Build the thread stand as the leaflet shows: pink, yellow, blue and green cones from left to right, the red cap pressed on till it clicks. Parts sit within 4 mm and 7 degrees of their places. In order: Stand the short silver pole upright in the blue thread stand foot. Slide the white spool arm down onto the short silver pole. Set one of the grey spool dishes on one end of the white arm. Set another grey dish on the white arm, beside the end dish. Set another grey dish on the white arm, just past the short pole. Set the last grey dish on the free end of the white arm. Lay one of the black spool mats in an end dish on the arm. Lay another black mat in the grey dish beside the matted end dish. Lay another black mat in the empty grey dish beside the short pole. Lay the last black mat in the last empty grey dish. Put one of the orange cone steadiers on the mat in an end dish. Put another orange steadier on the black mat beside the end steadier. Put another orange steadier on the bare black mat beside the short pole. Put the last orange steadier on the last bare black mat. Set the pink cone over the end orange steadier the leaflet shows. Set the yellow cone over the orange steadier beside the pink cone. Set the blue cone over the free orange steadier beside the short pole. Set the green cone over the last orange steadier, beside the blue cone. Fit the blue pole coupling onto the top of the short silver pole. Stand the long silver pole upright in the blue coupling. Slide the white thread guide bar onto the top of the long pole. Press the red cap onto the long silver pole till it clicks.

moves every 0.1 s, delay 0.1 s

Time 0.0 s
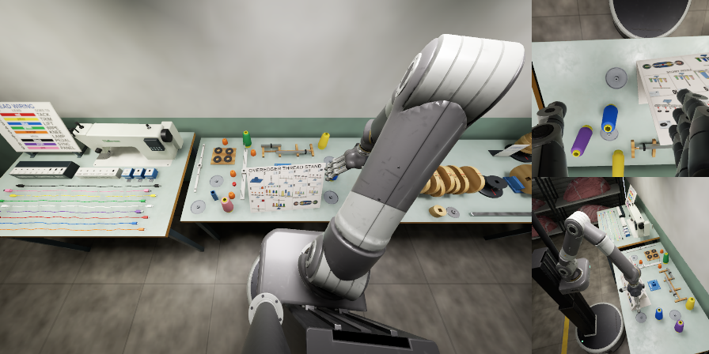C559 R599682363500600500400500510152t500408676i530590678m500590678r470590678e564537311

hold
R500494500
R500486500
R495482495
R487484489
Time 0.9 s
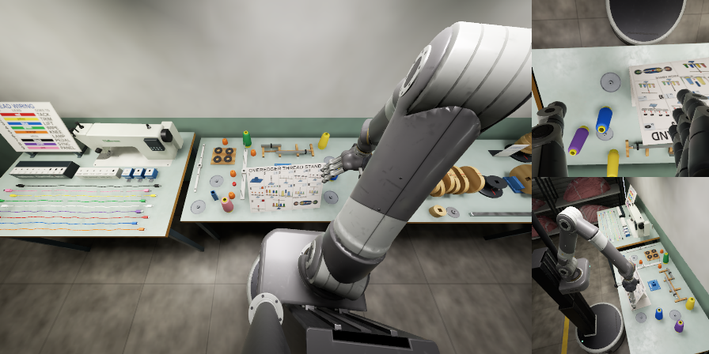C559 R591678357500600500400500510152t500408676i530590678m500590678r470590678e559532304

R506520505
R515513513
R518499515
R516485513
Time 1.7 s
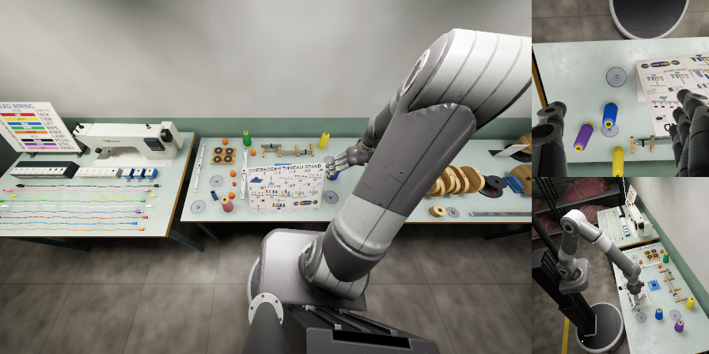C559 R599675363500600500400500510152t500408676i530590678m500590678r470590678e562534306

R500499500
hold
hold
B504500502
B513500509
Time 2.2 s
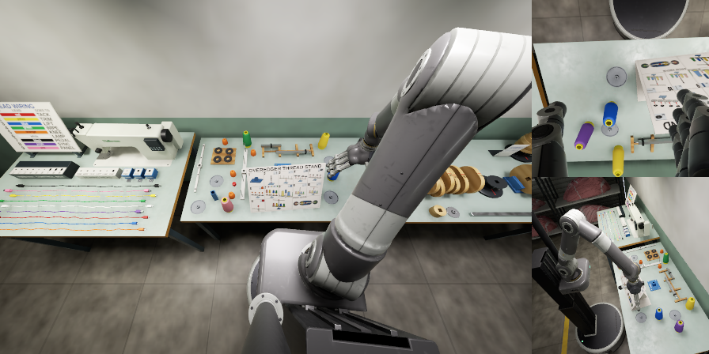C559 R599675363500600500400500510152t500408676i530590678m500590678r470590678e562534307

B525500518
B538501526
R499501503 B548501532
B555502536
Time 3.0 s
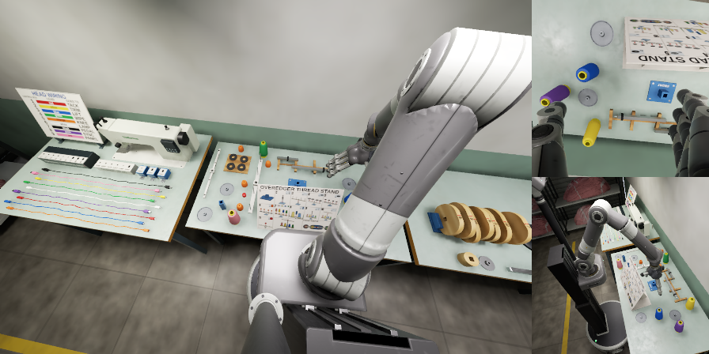C559 R599675363500600500400500510152t500408676i530590678m500590678r470590678e562534306

B553502535
B544502529
B534501522
B522501514
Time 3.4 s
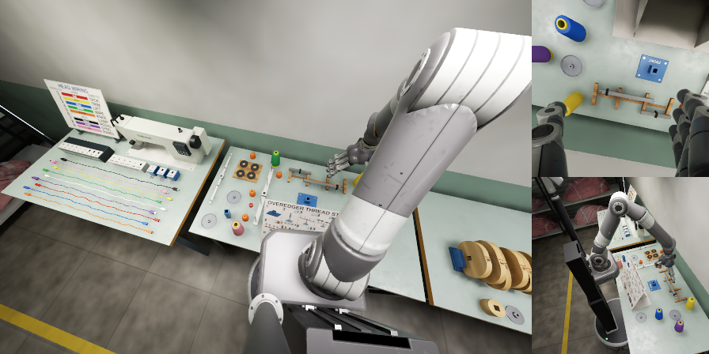C559 R598675363500600500400500510152t500408676i530590678m500590678r470590678e562534307

R501499497 B509501506
hold
hold
hold
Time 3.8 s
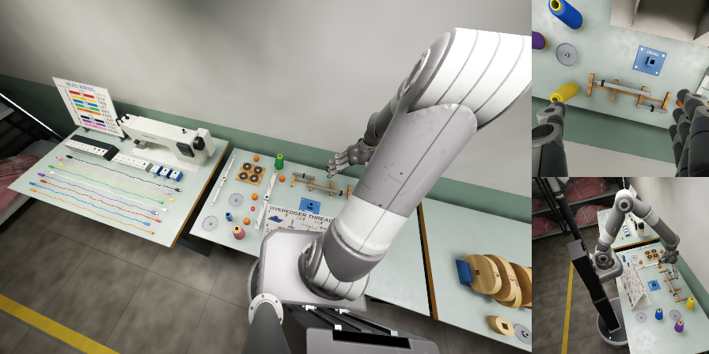C559 R599675363500600500400500510152t500408676i530590678m500590678r470590678e562534306

hold
hold
hold
hold
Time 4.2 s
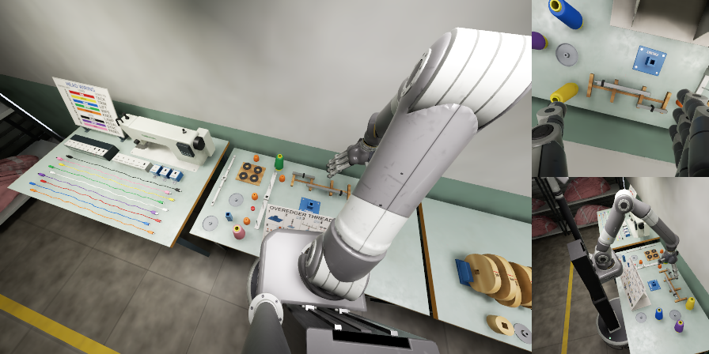C559 R599675363500600500400500510152t500408676i530590678m500590678r470590678e562534306

hold
R500501500 B500500500
R500505500e500505500
R500511500e500511500
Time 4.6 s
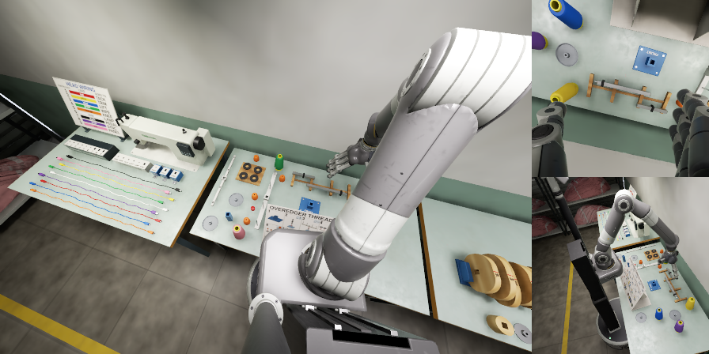C559 R599675363500600500400500510152t500408676i530590678m500590678r470590678e562534306

R500516500e500517499
R500520500e500520500
R500525500e501522502
R500526500e501522503
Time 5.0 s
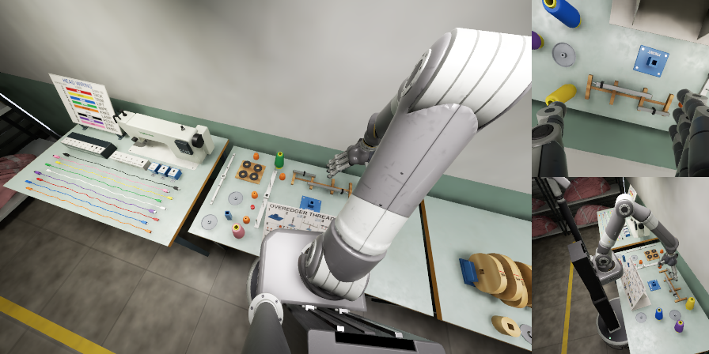C559 R599675363500600500400500510152t500408676i530590678m500590678r470590678e563535307

R500523500e501521501
R500520500e500520500
R500518499e499519499
R500519500e499519499
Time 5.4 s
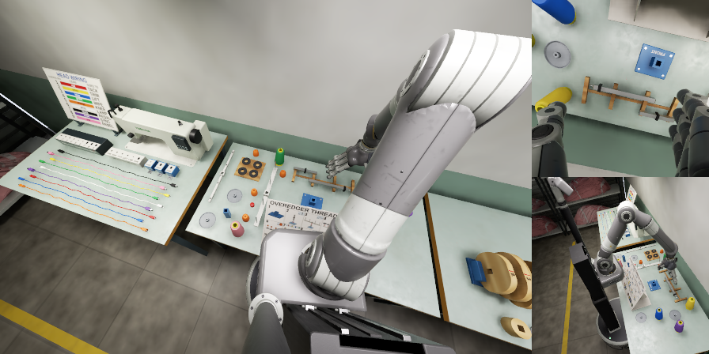C559 R599677363500600500400500510152t500408676i530590678m500590678r470590678e563536307

R500520500e500520500
R500519500e500520499
R500520500e500520500
R500519500e500520500
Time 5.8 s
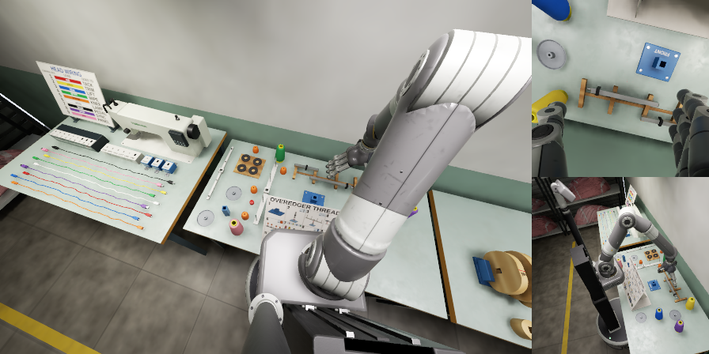C559 R599677363500600500400500510152t500408676i530590678m500590678r470590678e563534307

R500519500e500519499
R500519500e500520499
R500521499e500521500
R500521500e499521500
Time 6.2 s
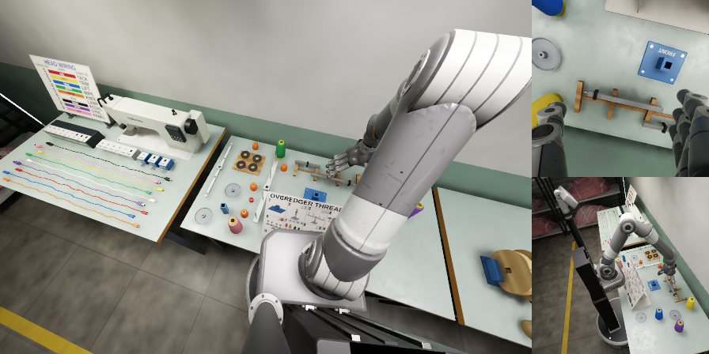C559 R599676363500600500400500510152t500408676i530590678m500590678r470590678e563534307

R499520500e499520499
R500516500e499519498
R500511500e498515497
R500506500e499508498
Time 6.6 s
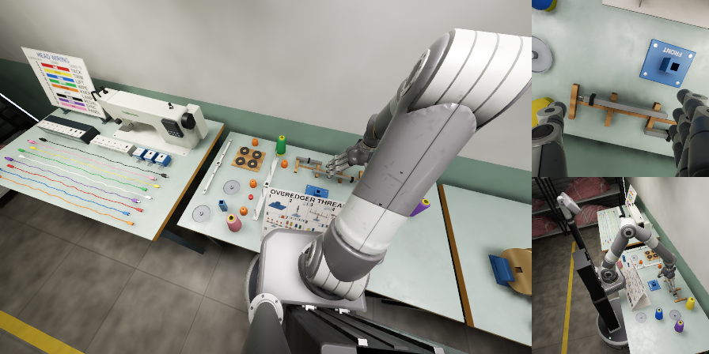C559 R599675363500600500400500510152t500408676i530590678m500590678r470590678e562535306

hold
hold
Ri500501500r500501500
Ri500507497r500507497
Ri500517491r500517491
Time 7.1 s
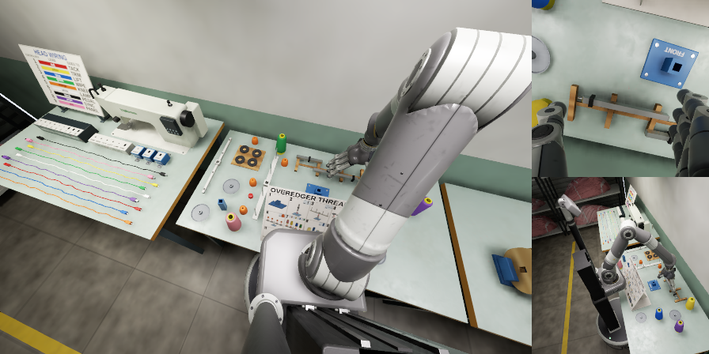C559 R599675363500600500400500510152t500408676i530591678m500590678r470591678e562534306

Ri500522487r500522487
Ri500517490r500517490
Ri500516489r500516489
Ri500511492r500511492
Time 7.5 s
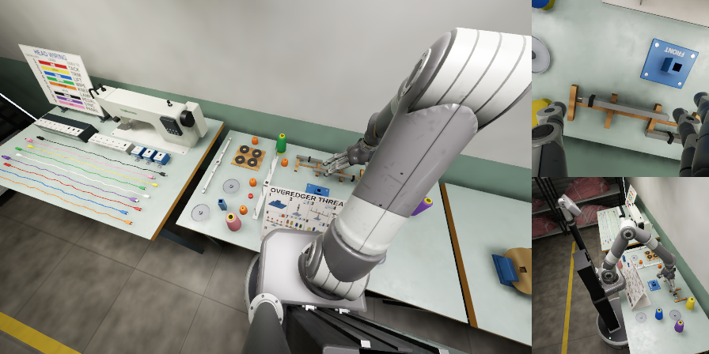C559 R599675363500600500400500510152t500407676i530613666m500590678r470613666e562534306

Ri500510492r500510492
hold
R500498500500501500500t500505500m500495500
R499491500500504500500t500512500m500488500
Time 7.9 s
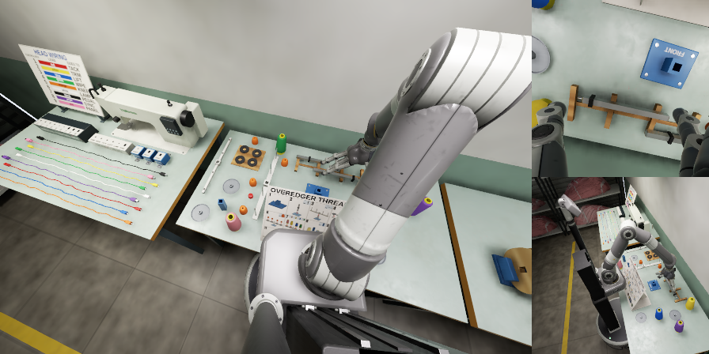C559 R599675363500600500400500510152t500407676i530624658m500590678r470624658e562534306

R498483499501509500500t500511500m500489500
R495482498502516500500t500510499m500490499
R494485498502522501500t500508499m500490499
R493488499502524501500t500507500m500489500
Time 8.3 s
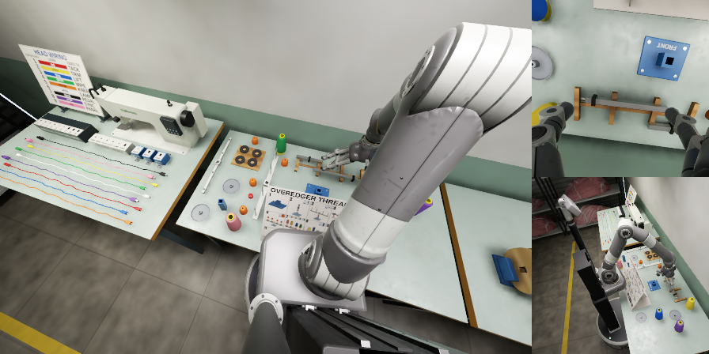C559 R598669363500600502403500524134t500420676i530625657m500577678r470625657e559531302

R492490499502525500500t500507500m500488500
R490492498502524499500t500507500m500488500
R491493498502524499500t500507500m500488500
R490495498502524500500t500508499m500488500
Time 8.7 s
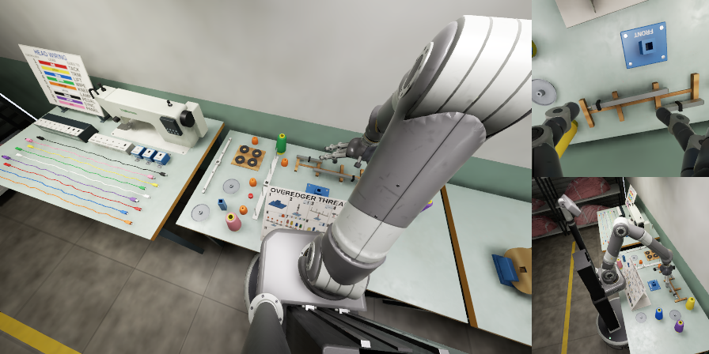C559 R594664362502600505421498562108t500429676i530625657m500561678r470625657e553528297

R490496499502523499500t500508499m500488500
R491498500502519499500t500509500m500488500
R493499500501514499500t500509500m500490500
R497499500500507500500t500510500m500495500
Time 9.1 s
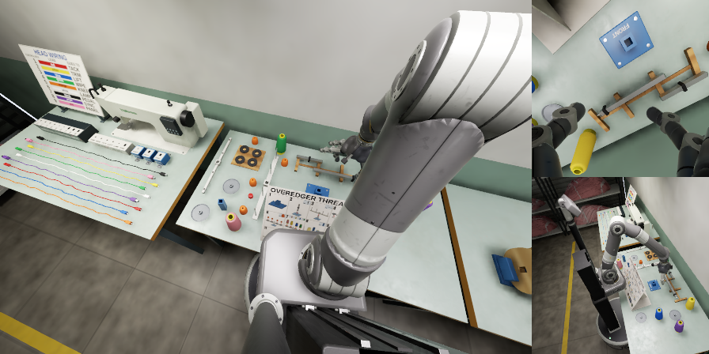C559 R590663362505600507445497583085t500438676i530625657m500546678r470625657e550526294

Rt500510500m500496500
R501500500500500500500t500510500m500498500
Rt500512500
Rt500503500i500499501m500492499r500499501
